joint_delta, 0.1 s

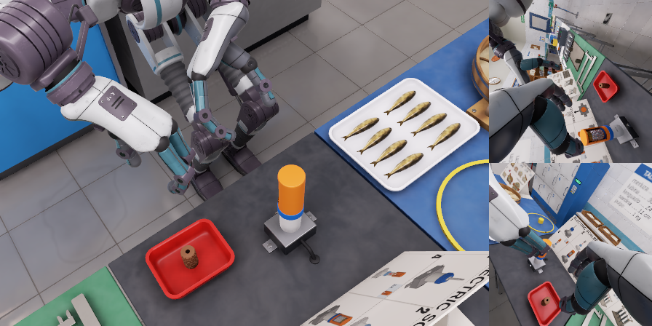R joints 13 102 51 106 109 -75 1, 643 -446 299, 0 0 -100, 89 45 0, 60, tips 21 18 153, 30 98 154, 6 98 154. L joints 146 10 -81 110 63 -71 12, 632 -272 281, 69 9 -72, -13 99 0, 81, tips 21 -7 153, 30 -108 155, 6 -108 154. Torso joints 280. Camera 1086 -565 890, -50 31 -81, 60 80 -6

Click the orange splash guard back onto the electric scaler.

R499499499501499502500501i500500500 L510497501503511496508499t500500500i500500500m500500500 T502
